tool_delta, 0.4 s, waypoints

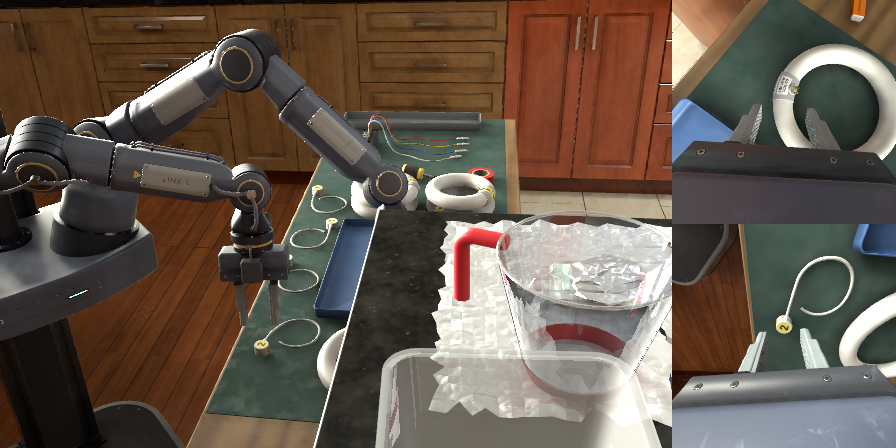R -174 761 1053, -1 98 -22, 100 0 -2, 40. L 94 766 1039, 21 82 -53, -94 0 -35, 56. Camera 824, -3 49 87, 100 6 0

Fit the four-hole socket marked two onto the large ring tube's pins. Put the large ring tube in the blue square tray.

R501501507500500500500 L497500507500500501500
